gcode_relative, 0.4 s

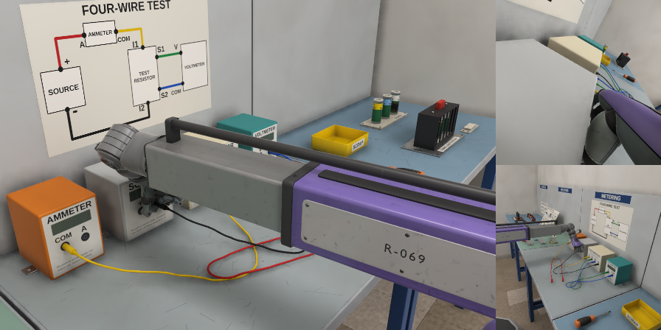R 733 -350 51, 18 -9 -98, -43 -90 0, 8, tips 14 27 104, 18 67 105, 7 33 74, -8 29 68, -17 31 58. Base. Camera 304 426 532, 26 -88 -40, -96 -28 0

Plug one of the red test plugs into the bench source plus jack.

G91 G1 X-14.8 Y2.9 Z16.5 A0.0 B0.1 C-1.0 S16.3
M100 (thumb) 0.6 -1.7 -0.2
M100 (index) 0.3 1.1 -0.2
M100 (middle) -1.0 2.0 5.0
M100 (ring) 0.0 0.8 3.0
M100 (little) -0.1 0.0 4.7
M100 (base) -0.3 0.1 0.0
